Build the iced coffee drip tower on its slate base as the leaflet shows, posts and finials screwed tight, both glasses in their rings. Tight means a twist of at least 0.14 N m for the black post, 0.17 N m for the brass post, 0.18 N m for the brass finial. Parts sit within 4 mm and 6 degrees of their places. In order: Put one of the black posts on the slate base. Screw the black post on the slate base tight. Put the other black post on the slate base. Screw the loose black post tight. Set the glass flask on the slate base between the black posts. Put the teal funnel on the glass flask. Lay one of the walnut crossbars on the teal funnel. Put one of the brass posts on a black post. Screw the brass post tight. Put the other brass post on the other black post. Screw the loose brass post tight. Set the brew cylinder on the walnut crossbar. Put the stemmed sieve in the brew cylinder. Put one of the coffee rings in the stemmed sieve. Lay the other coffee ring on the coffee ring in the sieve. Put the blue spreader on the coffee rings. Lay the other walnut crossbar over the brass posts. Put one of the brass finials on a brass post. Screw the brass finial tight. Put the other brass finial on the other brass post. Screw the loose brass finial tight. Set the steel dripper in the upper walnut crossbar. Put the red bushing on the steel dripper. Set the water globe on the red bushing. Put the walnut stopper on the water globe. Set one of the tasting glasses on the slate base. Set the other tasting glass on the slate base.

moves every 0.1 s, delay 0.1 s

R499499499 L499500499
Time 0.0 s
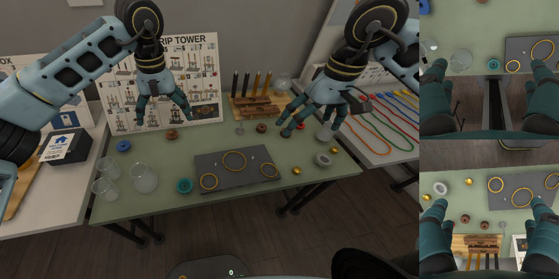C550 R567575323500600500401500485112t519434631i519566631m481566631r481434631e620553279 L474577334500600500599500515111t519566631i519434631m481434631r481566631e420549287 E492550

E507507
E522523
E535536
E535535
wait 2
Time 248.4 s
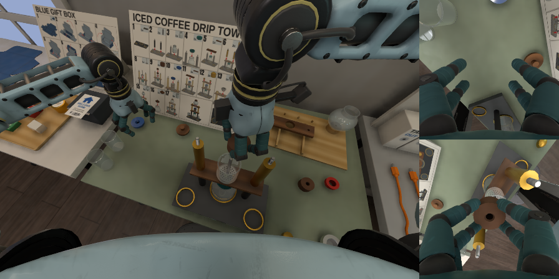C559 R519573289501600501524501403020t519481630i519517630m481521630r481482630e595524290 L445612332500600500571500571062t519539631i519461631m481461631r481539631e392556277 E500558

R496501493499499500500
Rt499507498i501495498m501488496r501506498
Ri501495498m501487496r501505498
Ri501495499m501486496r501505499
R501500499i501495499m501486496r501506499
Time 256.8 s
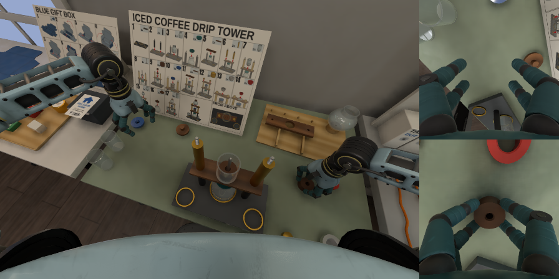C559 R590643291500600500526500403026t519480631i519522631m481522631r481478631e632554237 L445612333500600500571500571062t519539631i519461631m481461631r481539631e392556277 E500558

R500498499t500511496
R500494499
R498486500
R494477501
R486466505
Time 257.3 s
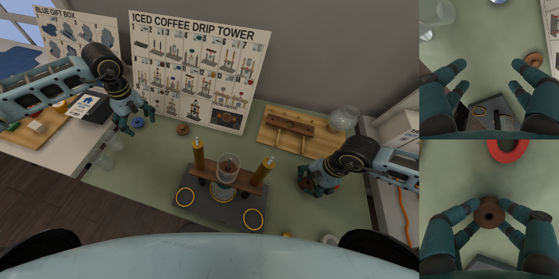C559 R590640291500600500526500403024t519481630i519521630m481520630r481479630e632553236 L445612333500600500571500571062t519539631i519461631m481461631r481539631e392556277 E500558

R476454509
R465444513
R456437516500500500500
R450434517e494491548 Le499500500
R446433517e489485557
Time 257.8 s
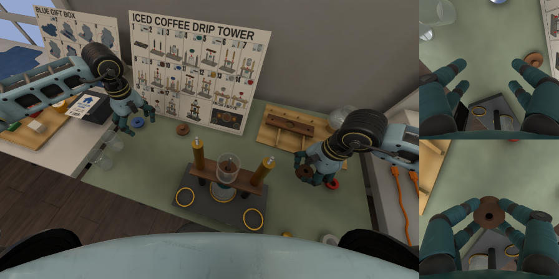C559 R576618296500600500526500403024t520481630i519520630m481520630r481479630e632552244 L445612333500600500571500571062t519539631i519461631m481461631r481539631e392556277 E500558

R444434516e484479562
R442434514e476473565
R440436511e470469563
R438436508e463465560
R436439503
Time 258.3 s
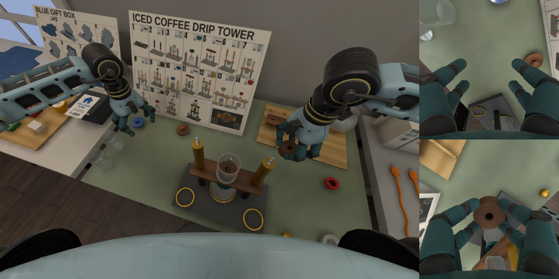C559 R554592302500600500526500403023t520481630i519520630m481520630r481480630e623541269 L445612332500600500571500571062t519539631i519461631m481461631r481539631e392556277 E500558

R433441497i501484495m501483494r501517494
R434449489
R437459480
R444473471
R452486463
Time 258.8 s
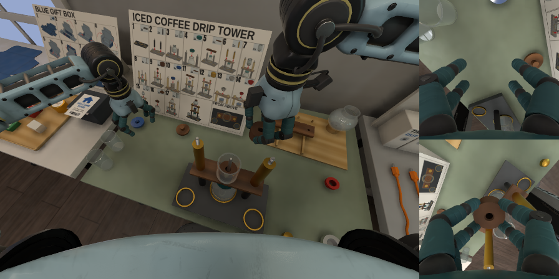C559 R529573298501600500526500403023t520481630i519520630m481521630r481480630e603528286 L445612332500600500571500571062t519539631i519461631m481461631r481539631e392556277 E500558

R461495462i501484494m501483494r501517494
R471502467e475487510
R481503477i501484494m501483494r501517494
R490503487i501484494m501483494r501517494
Ri501484495m501483494r501517494
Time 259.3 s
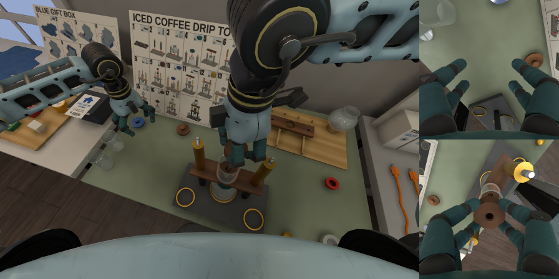C559 R517573287500600500526500403023t520481630i519520630m481521630r481480630e593523290 L445612332500600500571500571062t519539631i519461631m481461631r481539631e392556277 E500558

R499501497499500501500i501484495m501483494r501517494
R500500498i502484495m502483494r502517494
Ri502484494m502483494r502517494
Ri502484494m502483494r502516494
R500502499i502484494m502483494r502516494
R500504499i502485494m502483494r502517494
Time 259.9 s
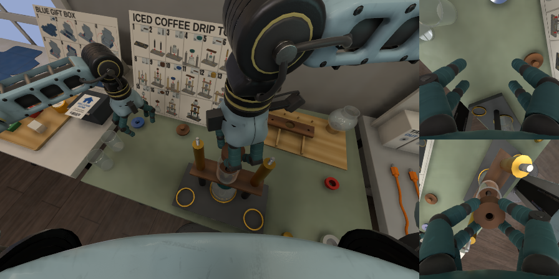C559 R517573286500600500526500403023t520481630i519519631m481521630r481480630e593523290 L445612332500600500571500571062t519539631i519461631m481461631r481539631e392556277 E500558

R500506499i502485494m502483494r502517494
R500507499t498510497i502485494m502483494r502517494
R501507499i502485494m502483494r502517494
R501507499i502485495m502483494r502517494
R501506499i502485495m502483494r502517494
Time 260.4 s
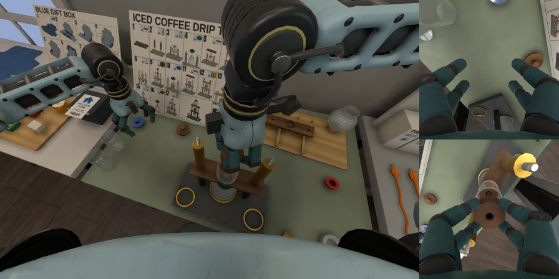C559 R516576286499600499526500403023t519481630i519519630m481521630r481480630e593524291 L445612332500600500571500571062t519539631i519461631m481461631r481539631e392556277 E500558

R501505499i502485494m502483493r502517493
R500505499i502485494m502483493r502517493
R500506499i502485494m502483493r502517493
R500507499i502485495m502483494r502517494
R501507499i502485495m502483494r502517494
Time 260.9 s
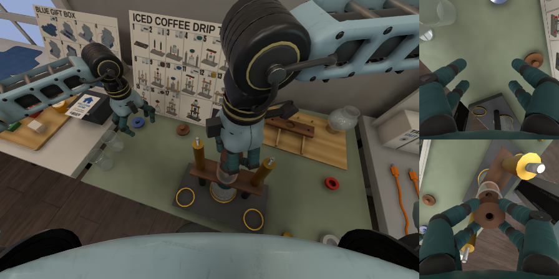C559 R516578286500600499526500403023t519481630i519519630m481521630r481480630e593525291 L445612332500600500571500571062t519539631i519461631m481461631r481539631e392556277 E500558

R501507498i502485495m502483494r502517494
R501507498i502485494m502483494r502517494
R501507499i502485494m502483494r502517494
R501507499501500500500i503485494m503483494r502517494
R501507499i503485495m503483494r503517494
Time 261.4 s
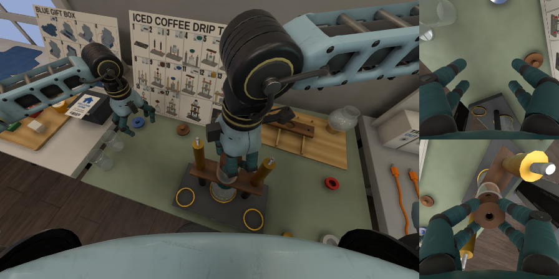C559 R516581286500600499526500403023t519481630i519519630m481521630r481480630e593526292 L445612332500600500571500571062t519539631i519461631m481461631r481539631e392556277 E500558

R500507499i503485495m503483494r503517494
R500507499i503485495m503483494r503517494
R500508499i503485494m503483494r503517493
R501507499i503484494m503483494r503517493
R501506499i503484494m503483494r503517493
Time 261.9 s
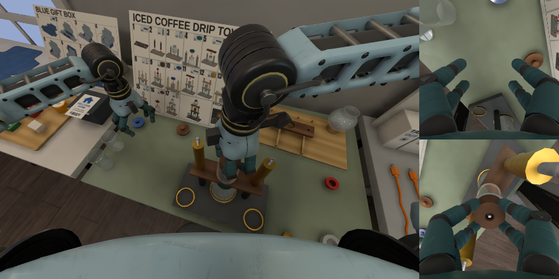C559 R516584286500600500526500403023t519481630i519520630m481521630r481480630e593527293 L445612332500600500571500571062t519539631i519461631m481461631r481539631e392556277 E500558

R501504499i503485494m503483494r503517494
Ri503484494m503483494r503517494
Ri503484494m503483494r503517494
Ri503484495m503483494r503517494
Ri503484494m503483494r503517493
Ri503484494m503483494r503517493
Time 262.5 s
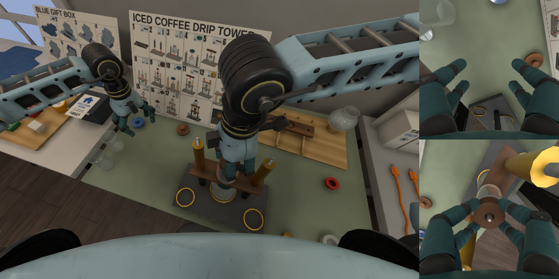C559 R516586286500600500526500403023t519481630i519520630m481521630r481480630e593528293 L445612332500600500571500571062t519539631i519461631m481461631r481539631e392556277 E500558

Rt499507498i502488496m502488496r502512496
Rt500502499i501497499m501496499r501504499
Rt500499500i500501500m500501500r500499500
Rt500497500i500503500m500504500r500497500
Rt499494500i500505500m500506500r500495500
Rt499490500i500509500m500509500r500491500
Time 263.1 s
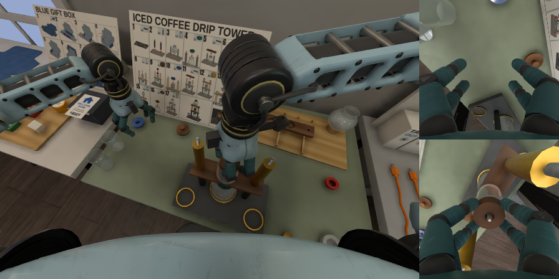C559 R516586286500600500526500403031t519477630i519524631m481525630r481476630e593528293 L445612332500600500571500571062t519539631i519461631m481461631r481539631e392556277 E500558

Rt499491500i500509500m500509500r500491500
Rt500495500i500505500m500504500r500495500
Rm500501501r500498501
hold
Rt500500501
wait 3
R501494499 L495506506500501500500t499507500i500493500m500493500r500507500
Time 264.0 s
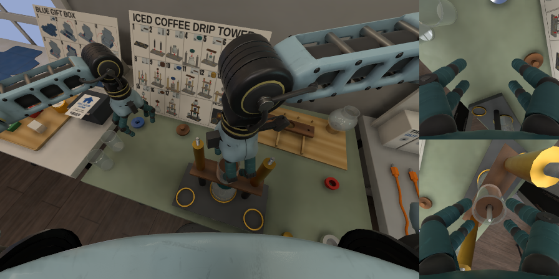C559 R516586286500600500526500403046t519469631i519531631m481531631r481469631e593528293 L445612332500600500571500571062t519539631i519461631m481461631r481539631e392556277 E500558

R501487499 L489513515500503500500t499511500i500489500m500489500r500511500
R502478504 L480524527500507500500
R504473510 L473533536500510500500i500494500r500506500
R509472520 L467541543501512501500
R516475528 L465545546501513501500
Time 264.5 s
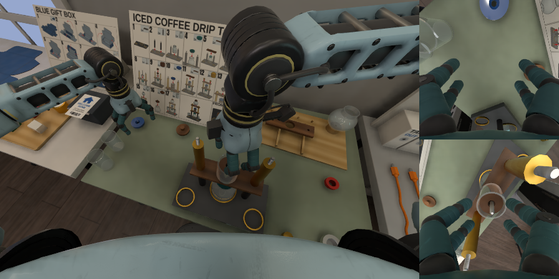C559 R517578289499600500526500403046t519469631i519531631m481531631r481469631e594526291 L437622343501600499577500564083t518550631i519451631m481451631r481549631e395559280 E500558

R525487533 L467542544502513501500
R534501535 L471537538502511501500
R546520535500500500500 L477529530502509501500
R555535533 L483521522502507501500
R561547530e544531472 L490512513
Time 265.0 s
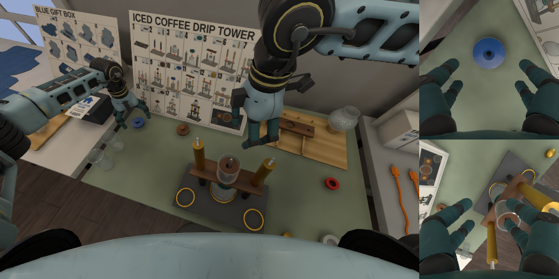C559 R529578302499600499526500403046t519469631i519531631m481531631r481469631e602529287 L427636357500600499585500553083t518550631i519450631m481450631r481550631e403564285 E500558

R563553527e540529469 L495506506
R562556524e537529467
R559556521
R553552518
R546547515
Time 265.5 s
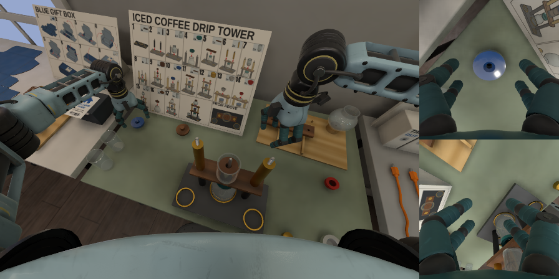C559 R554601313499600499526499403046t519469631i519531631m481531631r481469631e620543273 L425638360500600500586500550083t518550631i519450631m481450631r481550631e405565287 E500558

R535538512
R524529508
R514517504
hold
R502503500
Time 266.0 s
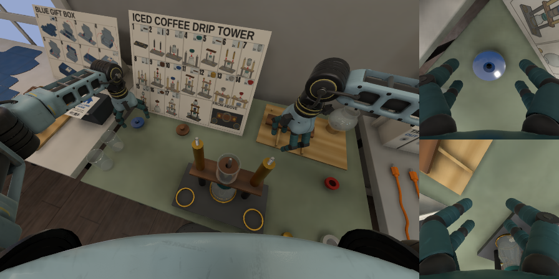C559 R564612317499600499526500403046t519469631i519531631m481531631r481469631e623548269 L425638360500600500586500550083t518550631i519450631m481450631r481550631e405565287 E500558

hold
hold
hold
R500499499 L500509499t500489500i500512500m500512500r500488500
L499518499
L499522499t500489500i500512500m500512500r500488500
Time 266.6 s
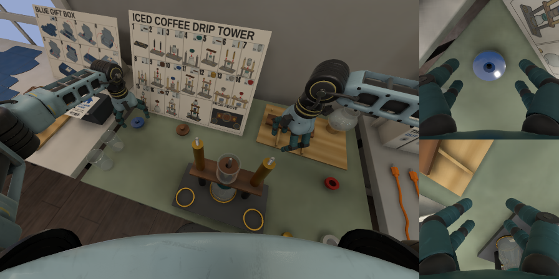C559 R565612317499600500526500403046t519469631i519531631m481531631r481469631e623548269 L425639360500600500586500550073t518545632i519455631m481455631r481545631e406566288 E500558

L500518500t500489500i500512500m500512500r500488500
L500511499500500500500t500488500i500512500m500512500r500488500
Lt500488500i500512500m500512500r500488500
Lt500498500i500503500m500502500r500497500
Lt500495498i500508498m500509498r500491498
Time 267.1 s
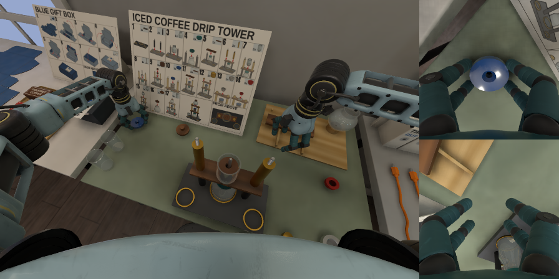C559 R565612317499600500526500403046t519469631i519531631m481531631r481469631e623548268 L424645360500600500586500550042t518529632i519471631m481470631r481530632e407568288 E500558

Lt500490497i500516496m500517496r500484496
Lt500487496i500520494m500521494r500480494
hold
Li500518495
L500497499
L500493499
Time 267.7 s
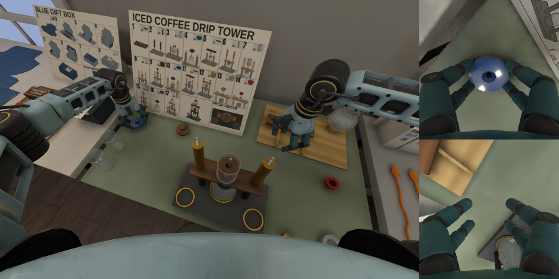C559 R565612317499600500526500403046t519469631i519531631m481531631r481469631e623548268 L424645360500600500586500550039t519528630i519472631m481471631r481528631e407568288 E500558

L502485498
L505475495
L514463489
L526451480
L538443472
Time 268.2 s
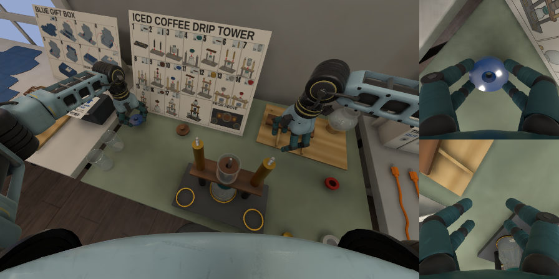C559 R565612317499600500526500403046t519469631i519531631m481531631r481469631e624548268 L428635357500600501586500550039t519527630i519472631m481471631r481528631e403564286 E500558

L549439464
L556439460e493477498
L561441459
L565443459
L568446459
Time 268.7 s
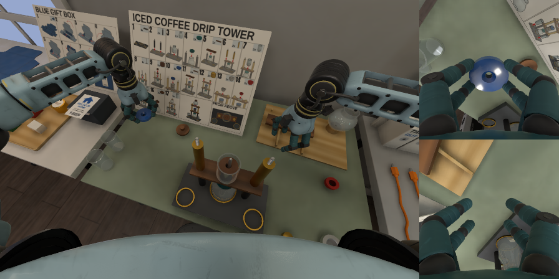C559 R565612317499600500526500403046t519469631i519531631m481531631r481469631e623548269 L450612343499600501586500550039t519527630i519472631m481471631r481528631e399556285 E500558

L570448459
L571450460
L573452460
L574454460
L574455459
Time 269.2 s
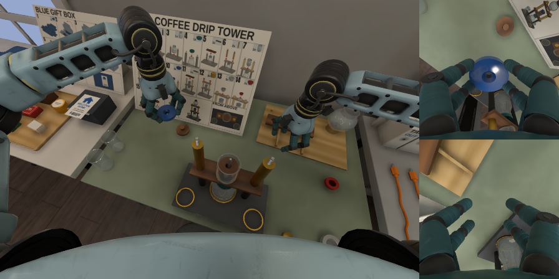C559 R565612317499600500526500403046t519469631i519531631m481531631r481469631e623548269 L478592328499600501586500550039t519527630i519472631m481471631r481528631e411549293 E500558

L574456457e553466521
L572457453e555461516
L569458448e557462511
L560462441e550462504
L548467436e541463498
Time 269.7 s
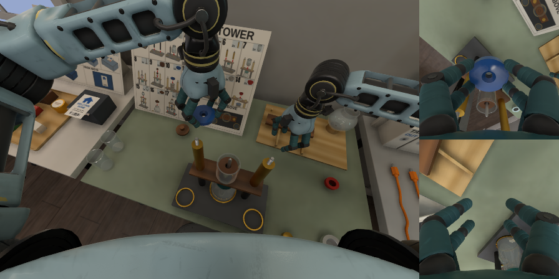C559 R564612317499600500526500403046t519469631i519531631m481531631r481469631e623548269 L504576312499600501586500550039t519527630i519472631m481471631r481528631e428538299 E500558

L533479436e529471496
L519493440e519483497
L510507452e512494499
L505517466
L503519480
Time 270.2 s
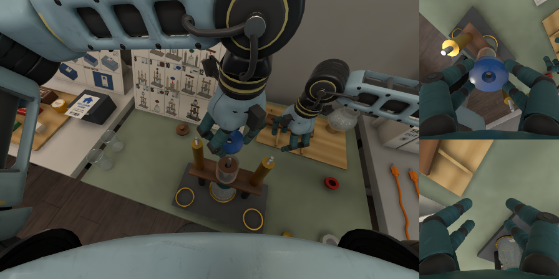C559 R564612317499600500526500403046t519469631i519531631m481531631r481469631e623548269 L515571290499600501586500550039t519527630i519472631m481471631r481528631e440527299 E500558

hold
L500506495
hold
hold
hold
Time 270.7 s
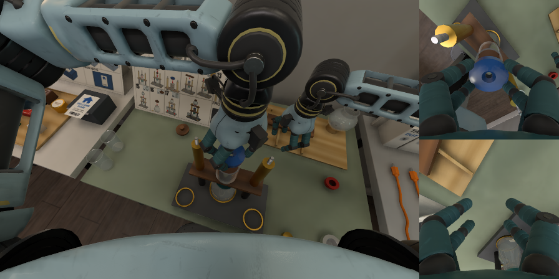C559 R564612317499600500526500403046t519469631i519531631m481531631r481469631e623548269 L516575286500600500586500550039t519527630i519472631m481471631r481528631e441528299 E500558

hold
hold
hold
L498499499
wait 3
L499500499
L499502499
L500504499499500500500
L500506499
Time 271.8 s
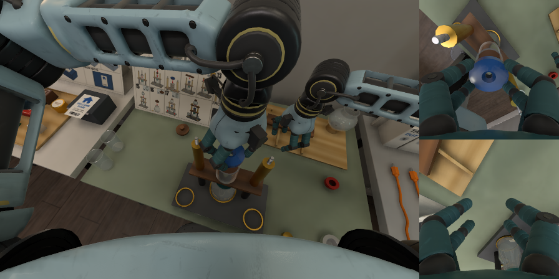C559 R564612317499600500526500403046t519469631i519531631m481531631r481469631e623548269 L516576286500600500586500550039t519527630i519472631m481471631r481528631e441529299 E500558

L500507500
L500507500
L499506499t500490498i501518495m501520494r501482495
L499505499
L499505498
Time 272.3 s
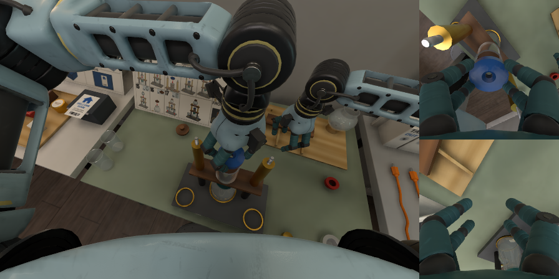C559 R564612317499600500526500403046t519469631i519531631m481531631r481469631e623548269 L516578286500600499586501550039t519528630i519472631m481471631r481528631e441530300 E500558

L499505499
L499506499
L499506499
L499507499
L499507499
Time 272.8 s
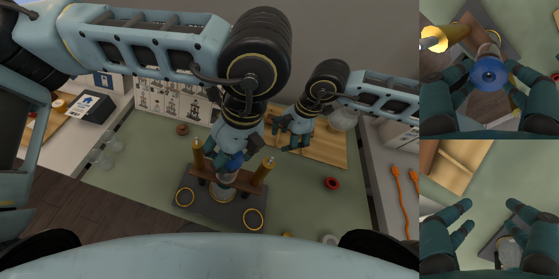C559 R564612317499600500526500403046t519469631i519531631m481531631r481469631e623548269 L516581286500600499586501550039t519528630i519472631m481471631r481528631e441531300 E500558

L499507499
L499507499
L499507499
L499507499
L499507499
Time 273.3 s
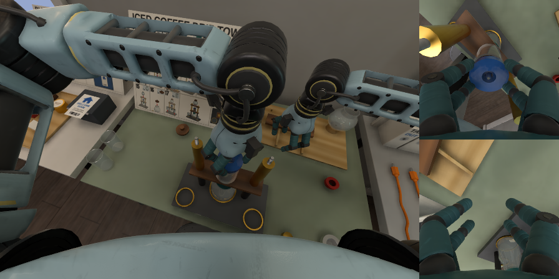C559 R564612317499600500526500403046t519469631i519531631m481531631r481469631e623548269 L516584286500600499586501550039t519528630i519472631m481471631r481528631e441532300 E500558

L499507498
L499506498
L499505499
hold
hold
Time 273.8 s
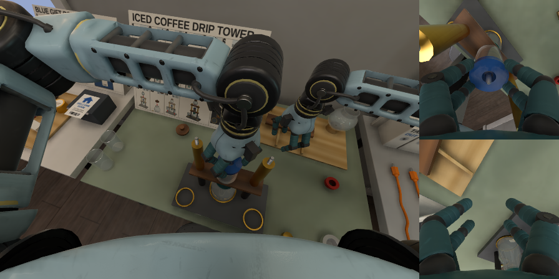C559 R564612317499600500526500403046t519469631i519531631m481531631r481469631e623548269 L516587286500600499586501550039t519528630i519472631m481471631r481528631e441533301 E500558

L499499499
Li501518495m501520494r501482495
Li501518495m501520494r501482495
Li501518495m501520494r501482495
Li501518495m501520494r501482495
Li501518495m501520494r501482495
L499500499t500493499i501512497m501513497r501488497
Lt500498500i500503500m500503500r500497500
Lt500501500i500498500m500498500r500501500
Lt500503500i500496500m500496500r500503500
Lt500507500i500493500m500494500r500506500
Lt500511500i500489500m500490500r500511500
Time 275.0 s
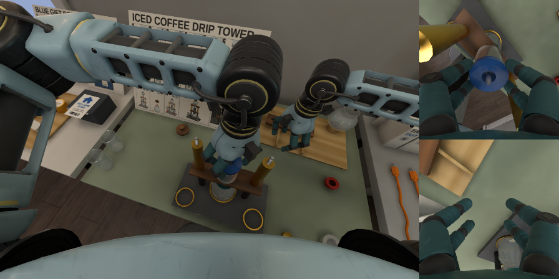C559 R564612317499600500526500403046t519469631i519531631m481531631r481469631e623548269 L516587286500600499586501550046t519531631i519468631m481468631r481531631e441533301 E500558

Lt500508500i500492500m500493500r500509500
Lr500505500
hold
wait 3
R506503508500504500500t500492500i500508501m500508500r500492500 L499491499
R514508519500508500500t500480500i500520501m500520500r500480500 L499482500
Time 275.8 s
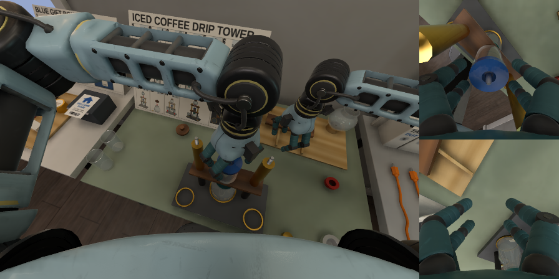C559 R564612317499600500526500403046t519469631i519531631m481531631r481469631e623548269 L516587286500600499586501550062t519539631i519461631m481461631r481539631e441533301 E500558

R526515535500516500500t500479500i500522500m500522500r500478500 L504473505
R535522547500523499500t500485499 L510470513
R541528557501530499500r500492499 L511470524
R544531562501533499500 L506474533
R541530559502532499500 L491483543
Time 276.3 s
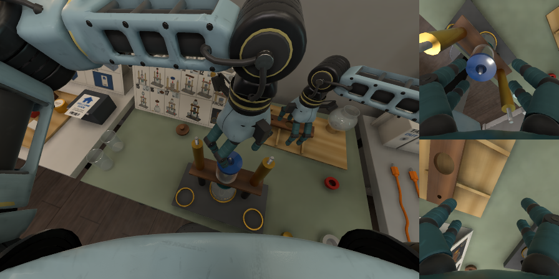C559 R578621336499600499494499400091t519447631i519553631m481553632r481447631e619551274 L519575293499600499586501550062t519539631i519461631m481461631r481539631e444529300 E500558

R536527552502528499500 L474492549
R528520540502523499500 L456503554501500499500
R521514529502517499500 L442511555
R512508518 L433519551
R506504508501505499500 L428524547
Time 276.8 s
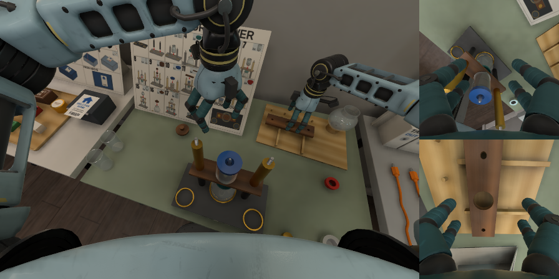C559 R590630352499600500464499407091t519446631i519554631m481553631r481446631e613555282 L503576313501600499587500550062t519539631i519461631m481461631r481539631e429534298 E500558

L425530540
L423534535501500501500
L422538528
L422541522
L423544516
